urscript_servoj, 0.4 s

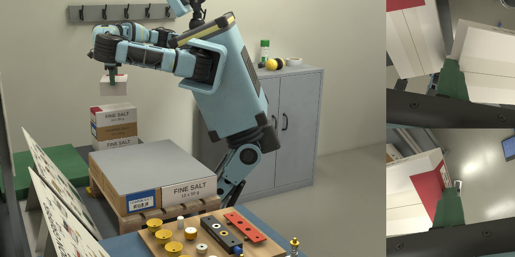R joints 116 33 -80 91 98 -97 45, 528 -144 1046, -3 12 -99, 23 -96 -12, 0. L joints 127 22 -92 98 102 -85 91, 476 39 1047, 3 -10 -99, 25 -96 10, 0. Torso joints 436. Base. Camera -215 1845 1453, 17 -93 -31, -98 -18 -1
servoj([2.0283, 0.5769, -1.3974, 1.5829, 1.7051, -1.6844, 0.7919]) # right
rq_move(255) # right
servoj([2.2097, 0.3871, -1.6095, 1.7161, 1.7819, -1.4873, 1.5840]) # left
rq_move(255) # left
set_torso([0.436])
set_base([0.000, 0.000, 0.0000])

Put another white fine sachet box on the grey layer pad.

servoj([2.0169, 0.5281, -1.3995, 1.3240, 1.7030, -1.7304, 0.1419]) # right
servoj([2.2355, 0.1715, -1.6338, 1.6486, 1.7464, -1.4152, 2.1616]) # left
rq_move(254) # left
set_torso([0.438])
set_base([0.000, 0.000, 0.0001])
